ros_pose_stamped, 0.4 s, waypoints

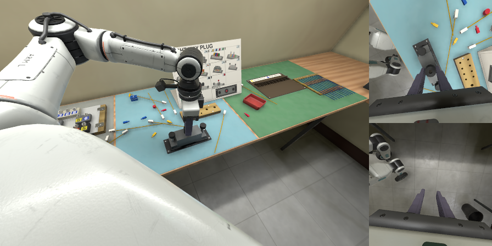R 360 -421 147, 0 0 -100, 74 -67 0, 38. L 404 188 87, 0 0 -100, 81 59 0, 34. Base. Head 31 50. Camera 136 40 484, 55 34 -76, 52 -85 0
right_pose: {position: {x: 0.3601, y: -0.4205, z: 0.1469}, orientation: {x: 0.913, y: 0.408, z: 0.001, w: 0.001}}
right_gripper: {position: 0.0383}
left_pose: {position: {x: 0.4038, y: 0.1880, z: 0.0873}, orientation: {x: -0.454, y: -0.891, z: 0.000, w: 0.002}}
left_gripper: {position: 0.0344}
base: {forward: 0.0000, left: 0.0000, turn_left: 0.000}
head: {pan: 0.549, tilt: 0.870}

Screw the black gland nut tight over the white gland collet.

right_pose: {position: {x: 0.3602, y: -0.4205, z: 0.1469}, orientation: {x: 0.913, y: 0.408, z: 0.001, w: 0.001}}
left_pose: {position: {x: 0.4038, y: 0.1879, z: 0.0883}, orientation: {x: -0.299, y: -0.954, z: 0.000, w: 0.002}}
left_gripper: {position: 0.0494}
head: {pan: 0.547, tilt: 0.870}
